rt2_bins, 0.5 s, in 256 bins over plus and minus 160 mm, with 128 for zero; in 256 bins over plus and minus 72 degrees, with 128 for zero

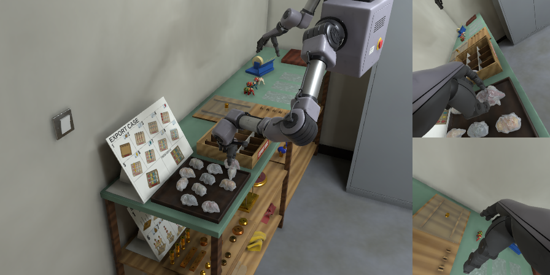R 507 -298 345, 0 0 -100, 100 0 0, 96, tips 15 -12 123, 26 105 124, 5 106 125, -16 106 122, -40 102 103. L 294 372 117, 2 -1 -100, -39 92 -1, 14, tips 14 -27 124, 22 -67 125, 5 -45 63, -12 -42 56, -28 -39 51. Base. Camera -467 1587 1081, 51 -69 -51, -81 -59 0

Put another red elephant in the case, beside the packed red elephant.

0 128 128 128 128 128 128 0 128 128 128 128 128 128 128 128 128 128 128 128 128 128 128 151 24 127 140 130 118 255 128 128 128 128 128 128 128 128 128 128 128 128 128 128 128 128 128 128
